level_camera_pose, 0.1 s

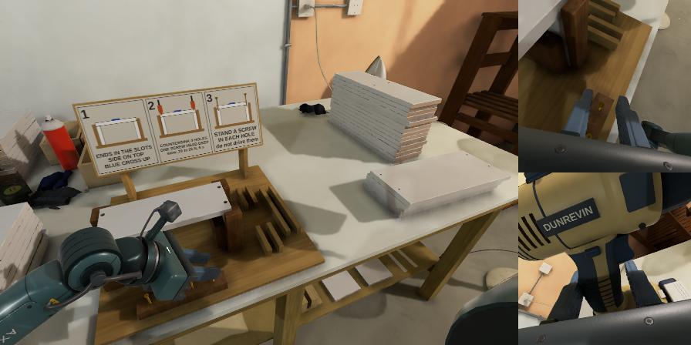R 656 93 459, 47 13 87, 64 62 -44, 50. L -97 425 290, 57 71 43, 60 0 -80, 30. Base. Head -22 36. Camera 512, 0 58 81, 100 0 0
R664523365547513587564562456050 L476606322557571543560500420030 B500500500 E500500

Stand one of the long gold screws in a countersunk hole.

R664522364548512587565561456040 L476610323557570543560500420030
